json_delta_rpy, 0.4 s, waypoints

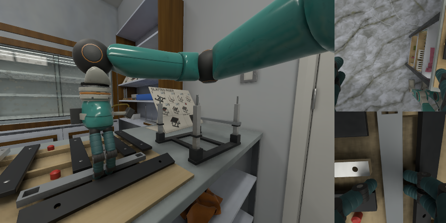R 457 -143 37, 0 0 -100, -100 8 0, 37, tips 0 -28 146, 12 26 146, -12 26 146. L 510 464 354, 26 0 -97, -1 -100 0, 126, tips 0 75 145, 12 -74 147, -12 -74 147. Base. Head -46 6. Camera 169 -66 186, 69 -71 -10, -72 -70 0

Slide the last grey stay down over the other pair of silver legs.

{"right": {"position": {"x": -1.5, "y": -0.1, "z": -0.7}, "rotation": {"roll": 0.0, "pitch": -0.1, "yaw": 0.0}, "grip": 0.23, "thumb": {"thumb_x": 0.0, "thumb_y": 5.0, "thumb_z": 0.0}, "index": {"index_x": 0.0, "index_y": -4.0, "index_z": 0.0}, "middle": {"middle_x": 0.0, "middle_y": -4.0, "middle_z": 1.0}}, "left": {"position": {"x": -0.6, "y": 0.1, "z": 0.5}, "rotation": {"roll": -0.2, "pitch": -0.1, "yaw": 0.3}}, "base": {"forward": 0.0, "left": -0.2, "turn_left": 0.0}, "head": {"pan": 0.0, "tilt": 0.1}}
